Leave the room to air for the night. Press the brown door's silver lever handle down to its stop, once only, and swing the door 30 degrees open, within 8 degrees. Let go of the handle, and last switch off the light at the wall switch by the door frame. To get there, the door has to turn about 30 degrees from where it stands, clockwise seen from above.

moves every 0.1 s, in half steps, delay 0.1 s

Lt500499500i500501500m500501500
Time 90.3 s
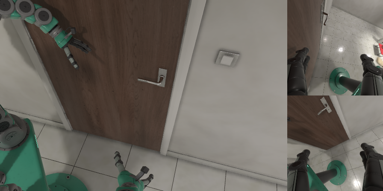C556 R496733328506569572579540454126t500425646i512574647m488574647e433671259 L432733458565569468483472406126t500575645i512426647m488426647e333671450

L506502499t500494500i500506500m500506500
L512502497502500501500t500488500i500512500m500512500
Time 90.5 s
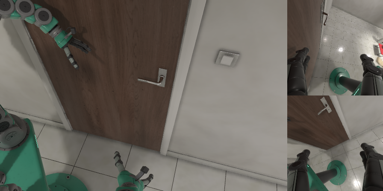C556 R496733327506569572579540454126t500425646i512574647m488574647e433671259 L433733458565569468483472406126t500573646i512428647m488428647e334671450

L527504493505500504500t500489500i500511500m500511500
L544506490508500503500t500491500i500511500m500511500
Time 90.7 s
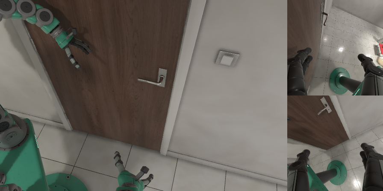C556 R496733327506569572579540454126t500425646i512574647m488574647e433671259 L435734457564570469484473405110t500564646i512437647m488437647e336670449

L558508485509502504500t500493500i500511500m500511500
L566510481509502504500t500494500i500511500m500511500
